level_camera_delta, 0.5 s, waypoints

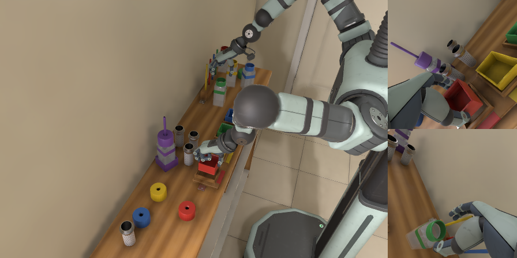R 130 720 1113, 0 100 0, -100 0 3, 58, tips 12 4 105, 20 74 106, 5 75 105, -8 34 56. L 70 804 710, 0 100 -1, 93 0 -38, 53, tips 12 -6 104, 20 -72 105, 6 -72 105, -8 -36 48. Base. Camera 875, 1 68 73, 100 -2 0

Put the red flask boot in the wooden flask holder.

R500500498500500500499t500500500i500499500m500501500r500500500 L499500499500499501485t501487499i499508500m500507499r500499499 B500500500
